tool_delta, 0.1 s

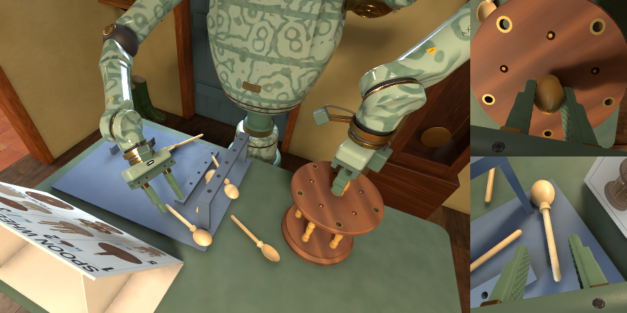R -121 528 383, 54 71 -45, -64 0 -77, 44. L 243 393 345, 0 100 0, 68 0 73, 28. Camera 581, 4 69 72, 100 -6 0

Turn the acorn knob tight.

R500500500 L500500500500500552472
